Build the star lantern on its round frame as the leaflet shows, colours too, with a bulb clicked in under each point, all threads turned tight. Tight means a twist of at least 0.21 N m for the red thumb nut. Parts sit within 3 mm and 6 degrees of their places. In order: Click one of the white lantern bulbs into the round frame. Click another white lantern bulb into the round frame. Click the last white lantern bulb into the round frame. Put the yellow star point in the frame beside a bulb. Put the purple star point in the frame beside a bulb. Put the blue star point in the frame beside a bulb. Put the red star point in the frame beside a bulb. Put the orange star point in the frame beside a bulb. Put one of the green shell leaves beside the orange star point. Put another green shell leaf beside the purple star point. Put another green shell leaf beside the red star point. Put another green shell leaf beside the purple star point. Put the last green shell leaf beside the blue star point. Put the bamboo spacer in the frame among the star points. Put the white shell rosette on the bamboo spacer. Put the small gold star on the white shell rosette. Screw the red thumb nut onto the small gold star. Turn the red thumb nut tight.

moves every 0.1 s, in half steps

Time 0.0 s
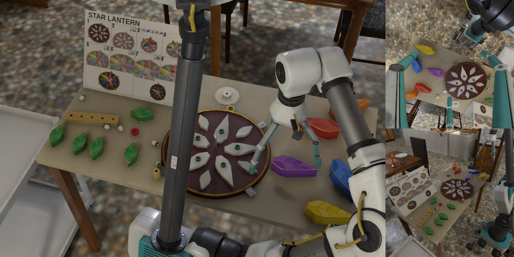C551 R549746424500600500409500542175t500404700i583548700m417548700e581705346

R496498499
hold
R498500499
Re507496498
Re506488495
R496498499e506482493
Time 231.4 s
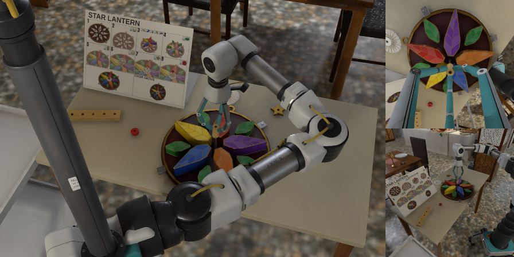C551 R510795486498600499459498409017t500487699i512508699m486509699e574733424

R499548498
R499570498
R499576498
R497576497
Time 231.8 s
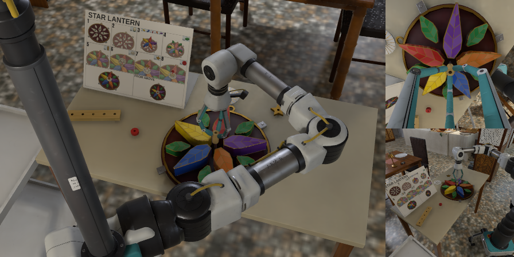C551 R510805486498600499459498409017t500487699i512508699m486509699e574735423

R499574498
R499556498
R499534498
hold
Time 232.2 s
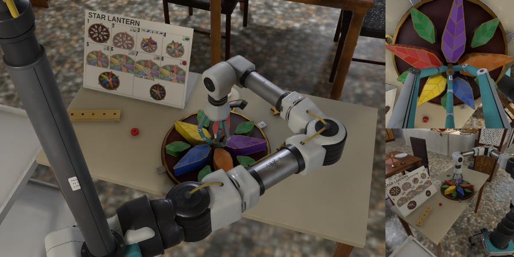C551 R510815486498600499459498409017t500487699i512508699m486509699e574736423

hold
hold
R499498498
hold
Ri493499498m507495498
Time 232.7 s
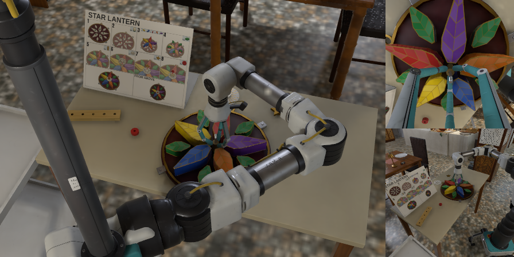C551 R510816486498600499459498409017t500487699i512508699m486509699e574736423

Rt500502500i496499499m504498499
Rt500501500i500499500m500501500
Rt500499500i501500500m500501500
Rt500498500i502501500m499501500
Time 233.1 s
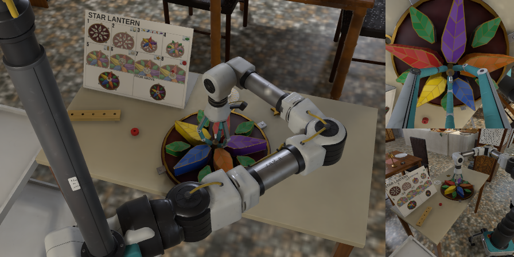C551 R510816486498600499459498409019t500487700i513508700m484510699e574736423

Rt500497500i502501500m498501500
Ri502501500
Rt500497500
Rt500497500m501499499
R498482499t500496500i502502500m503498499
R498458499t500496501
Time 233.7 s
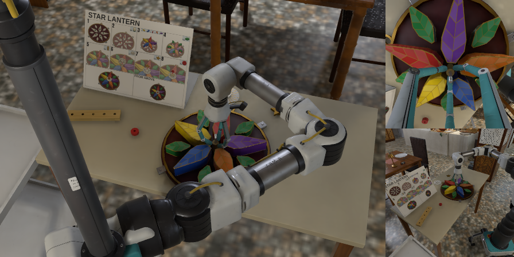C551 R510816486498600499459498409021t500486699i514508699m483510699e574736423

R498430499t500496501
R499412498
R499414498t500499500i500499500m500500501
R499428498m499500501e499486502
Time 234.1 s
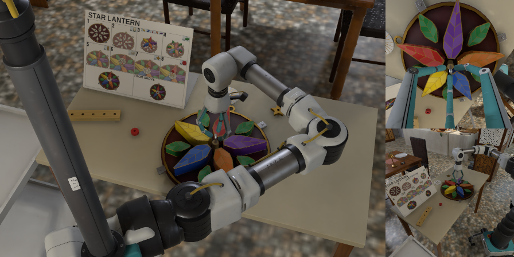C551 R510804486498600499459498409024t500482699i516510699m485509699e574735423

R499452498e501488502
R499474498
hold
hold
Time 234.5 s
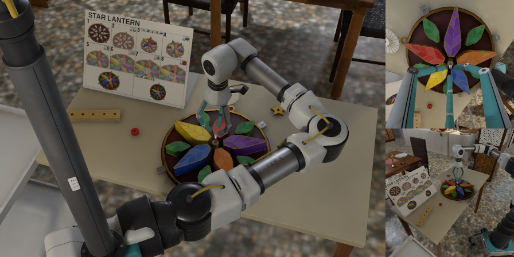C551 R510798486498600499459498409024t500481699i516509699m485509699e574733424

R499496498
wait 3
Rt500496501i503502501m496502501
Rt500478505i519511505m480511505
Rt500451505i543525505m456525505
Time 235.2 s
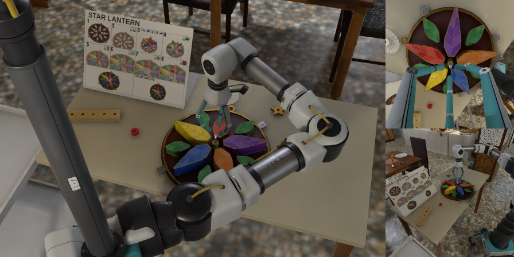C551 R510798486498600499459498409040t500473702i523513702m478513702e574733424

Rt500439500i556532500m444532500
Rt500450494i545526494m455526494
Ri524514494m476514494
hold
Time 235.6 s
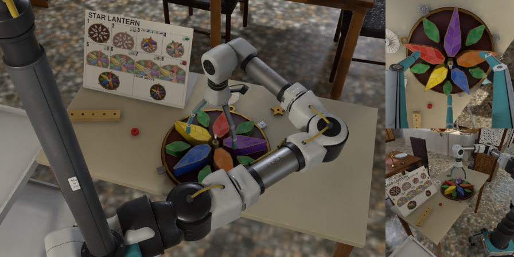C551 R510798486498600499459498409175t500406700i581547700m419547700e574733424

Rt500498500
hold
R500500506t500507500i495497500m505497500
R503506524t500512500i490494500m510494500
R506512542t500511500i490494500m510494500
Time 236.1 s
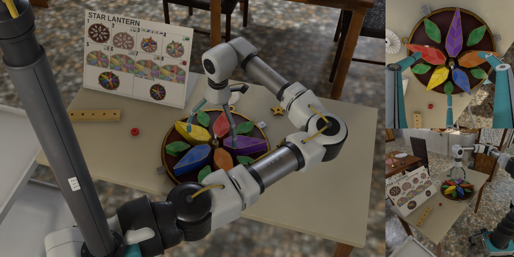C551 R510798488498600499459498409165t500412700i577544700m423545700e573733424

R509516553t500512500i490494500m510495500
R509518559t500512500i490494500m510495500
R511522566t500511500i490494500m510494500
R514524573t500511500i490494500m509494500
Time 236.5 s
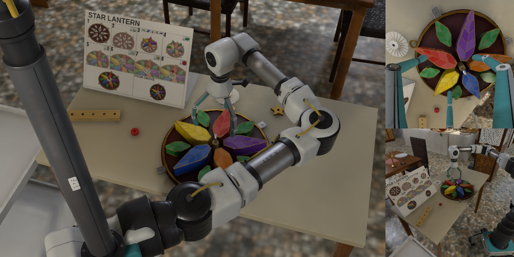C551 R512802499498600498459498409130t500429700i562535700m438536700e570734429

R514526577502500499500t500511500i490494500m509494500
R514524579t500511500i490494500m510494500
R514524579t500511500i490494500m510495500e463500545
R514524579t500512500i490494500m510494500
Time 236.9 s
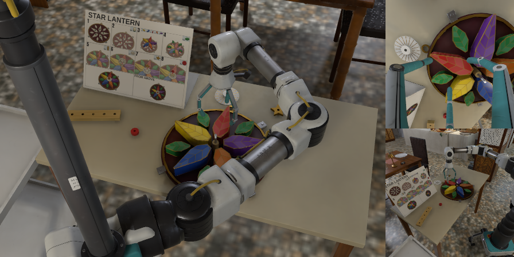C551 R515807511498600499459498409104t500442700i550529700m449530700e565734436

R514524579502500499500t500512500i490494500m510494500
R514524579t500512498i489494500m510494500
R514526577t500512486i489494489m510494493
R512526579503500497500t500512477i489494479m511494483
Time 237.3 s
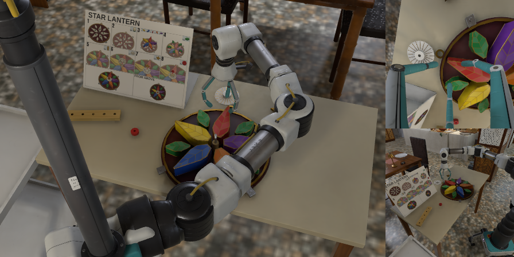C551 R517811524498600499459498409070t500460695i536520697m462522698e557735444

R512524577t500512473i490495471m510494473
R512524577t500510483i492495480m509495477
R513524575t500503492i498499490m502499487
R514524573t500502498i498499498m502499495
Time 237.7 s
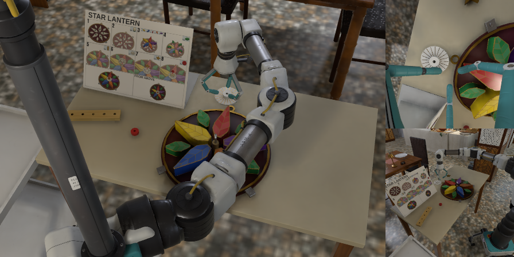C551 R520816538499600499459499409043t500473668i524514668m475514669e548737452

R511522568m502499499
R510524555t500504498i495497498m503498499
R507530540t500501500i499500500m502499500
R505538525
